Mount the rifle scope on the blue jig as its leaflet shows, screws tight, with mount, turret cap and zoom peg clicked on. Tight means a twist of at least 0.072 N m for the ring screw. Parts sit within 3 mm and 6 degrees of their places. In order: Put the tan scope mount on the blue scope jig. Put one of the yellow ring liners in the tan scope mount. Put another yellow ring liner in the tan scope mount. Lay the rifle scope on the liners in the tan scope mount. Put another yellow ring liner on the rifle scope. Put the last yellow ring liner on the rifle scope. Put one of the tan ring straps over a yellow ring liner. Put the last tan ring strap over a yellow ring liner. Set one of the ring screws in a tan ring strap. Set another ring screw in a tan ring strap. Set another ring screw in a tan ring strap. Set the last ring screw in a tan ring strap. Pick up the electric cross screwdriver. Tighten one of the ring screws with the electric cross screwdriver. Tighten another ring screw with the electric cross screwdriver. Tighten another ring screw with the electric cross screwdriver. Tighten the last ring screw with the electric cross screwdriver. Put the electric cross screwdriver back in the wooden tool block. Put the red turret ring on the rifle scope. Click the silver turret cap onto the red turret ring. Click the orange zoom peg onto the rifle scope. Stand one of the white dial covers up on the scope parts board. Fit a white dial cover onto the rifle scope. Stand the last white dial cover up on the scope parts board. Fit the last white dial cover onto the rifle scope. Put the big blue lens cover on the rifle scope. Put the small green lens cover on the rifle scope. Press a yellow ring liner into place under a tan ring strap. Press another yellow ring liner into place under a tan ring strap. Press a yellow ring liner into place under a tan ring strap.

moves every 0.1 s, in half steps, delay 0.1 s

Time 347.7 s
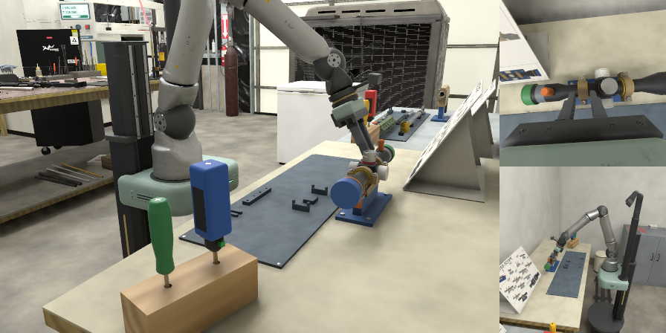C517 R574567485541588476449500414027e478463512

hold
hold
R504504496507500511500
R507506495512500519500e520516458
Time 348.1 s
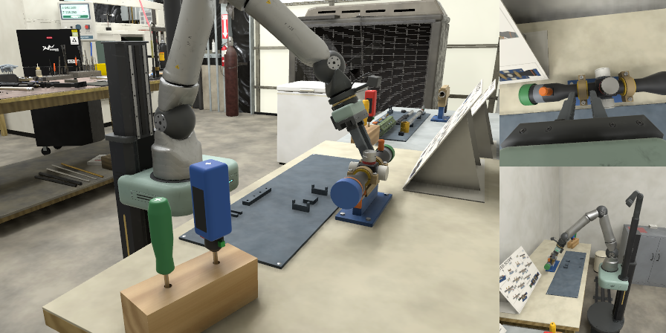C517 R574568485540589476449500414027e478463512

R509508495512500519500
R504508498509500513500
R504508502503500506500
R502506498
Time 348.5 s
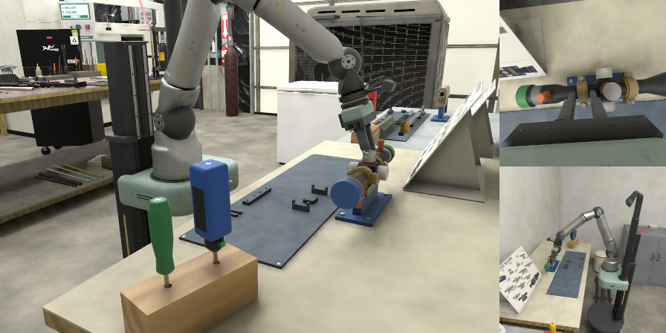C517 R576570484529594484449500414027e482467504

hold
hold
R500500500500500500473
hold
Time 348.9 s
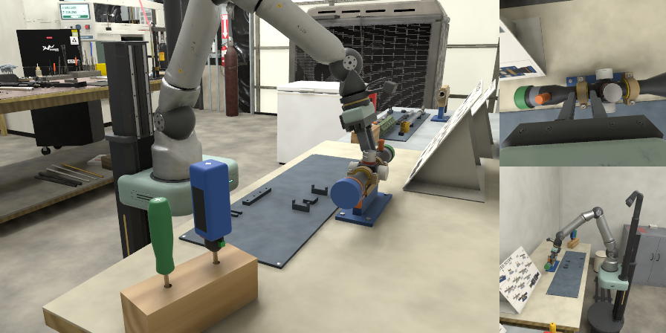C517 R576570484528594483449500414026e483467504

hold
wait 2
R500500502495500491500
R498500502490500483500
R498500500486500477500
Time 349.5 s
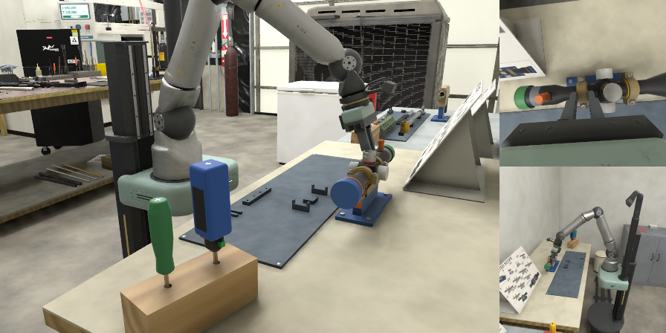C517 R576570484530593482449500414020e483467505

R498500500484500474500
R498502500486500477500
R498502502488500479500
hold
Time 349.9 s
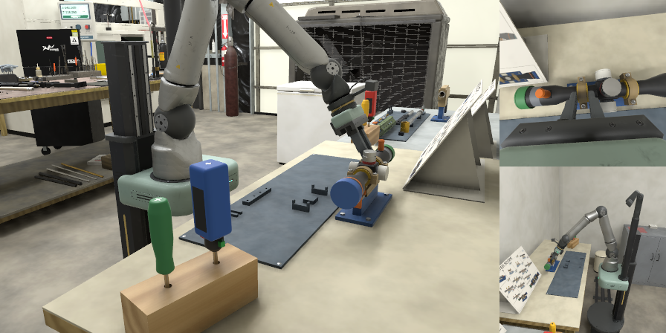C517 R575570484547584472449500414021e480463514

R498502502498500498500
hold
hold
R500502498505500512500
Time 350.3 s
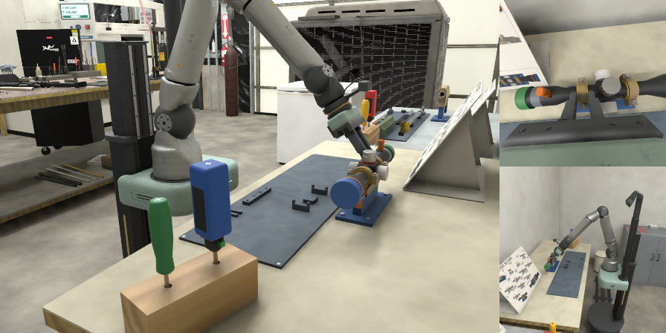C517 R575570484551580470449500414020e480463518

R500502498512500523500
R500500500512500519500
R500500502507500509500
R500502502500500500500
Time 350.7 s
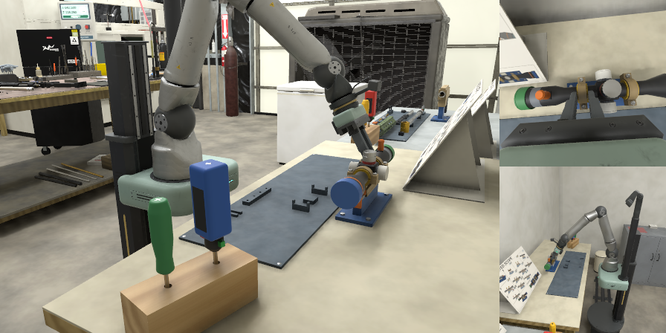C517 R576570484542587475449500414020e480464511

R498502502495500491500
R498502502491500487500
R498502502491500487500
R498502502497500492500
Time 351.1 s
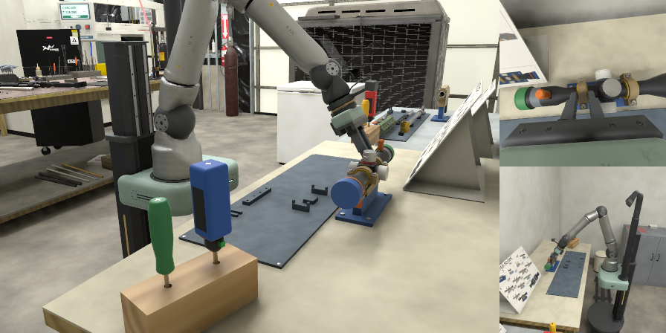C517 R576570484546584472449500414020e480463514

hold
R498502502500500500500
hold
hold
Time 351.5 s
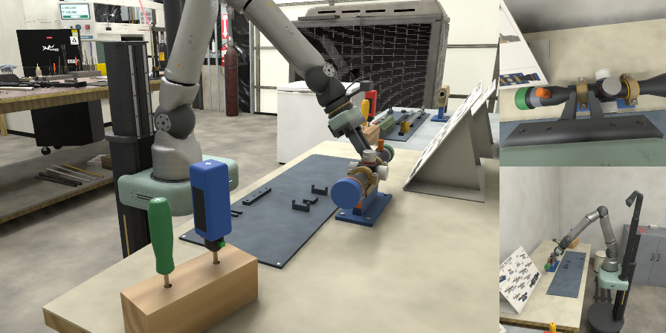C517 R575570484550581471449500414020e480463517

hold
R498502500496500496500
R498502500495500491500
R498502502495500491500
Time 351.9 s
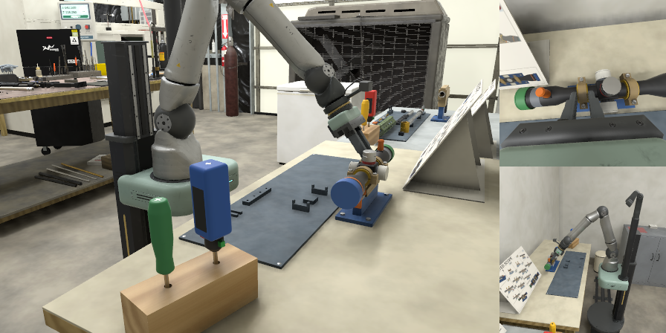C517 R575570484551580470449500414020e480463518

R498502502497500494500
hold
hold
hold
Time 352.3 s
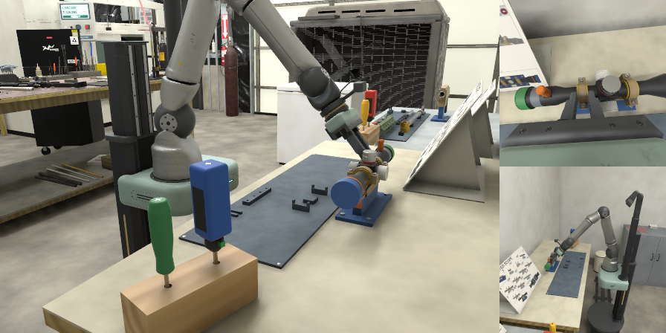C517 R575570484555577467449500414020e481463523

hold
Re497502490
Re496500482
Re496500478
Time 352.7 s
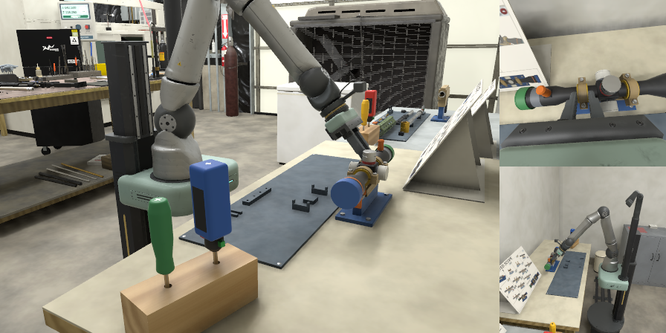C517 R575571484555577467449500414020e480463522

Re496500478
Re494502479
Re494502479
Re496502478
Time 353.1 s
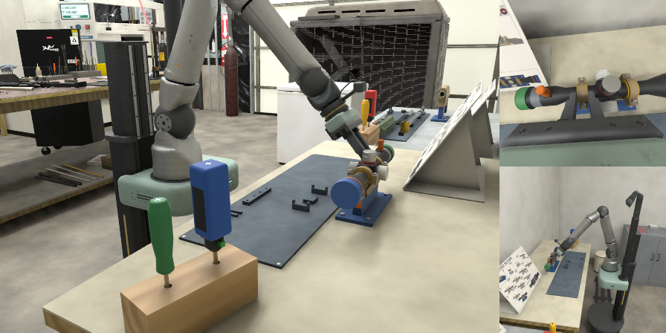C517 R575571484555577467449500414020e479463518

Re496502478
R498502500498500498500
R498502502496500496500
R498502502498500496500
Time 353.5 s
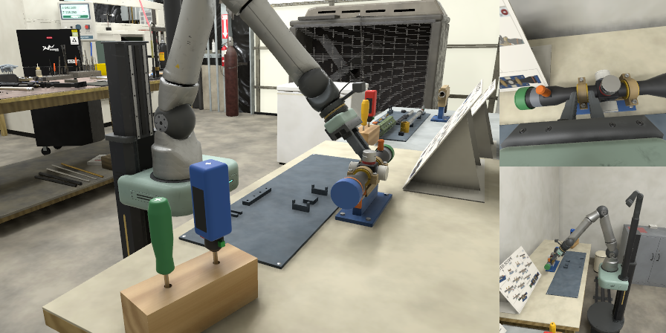C517 R575571484556575466449500414020e478463514

hold
R498502498501500506500
R500502500507500513500
R500500498509500515500
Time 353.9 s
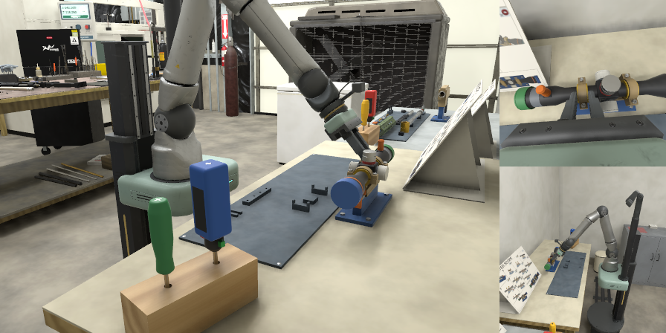C517 R575571484555576467449499414020e478463514

R502500498510500517500
R502500498510500519500
R502500500512500519510
R500500500509500513506
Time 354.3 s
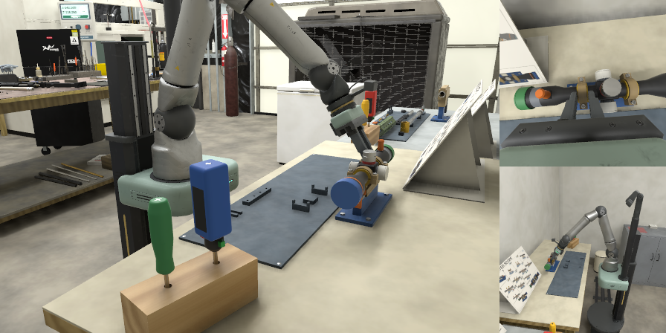C517 R576570484544585473449500414020e478464509

hold
hold
R500502502500498500500
R487508507500494500500
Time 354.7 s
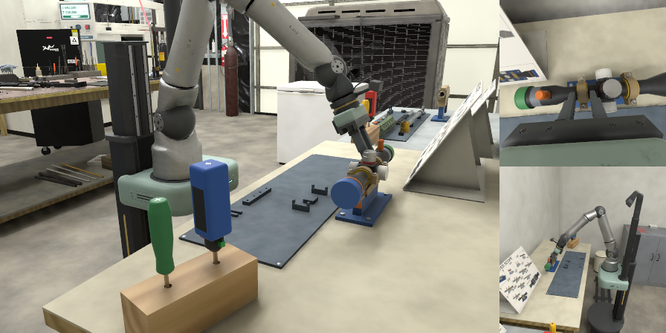C517 R575570484541588476449500414026e479465506

R475516512500490500500
R485512509500492500500
R500506500
R506504497
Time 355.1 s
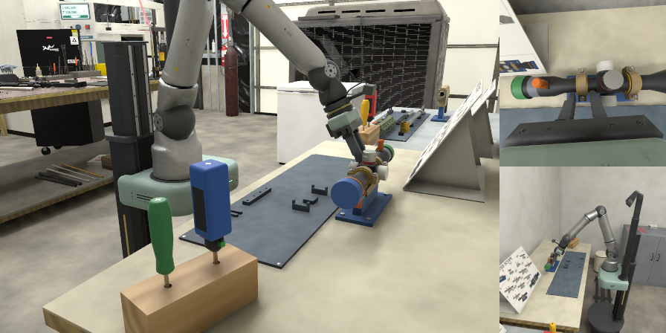C517 R572573486542588478454500411026e477464506

hold
R500502500
R498498502
R504482498500504500500
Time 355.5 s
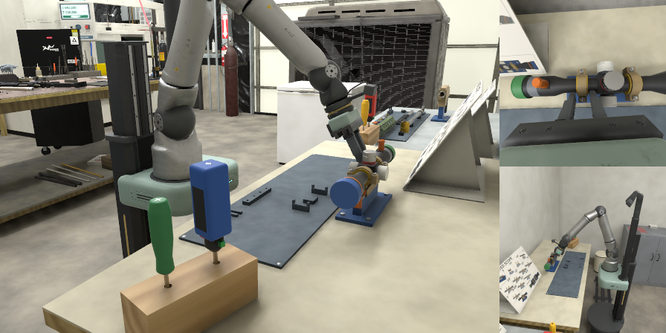C517 R572573486542588478454500411026e478465506

R513466493500510500500
R512472495500508500500
hold
hold
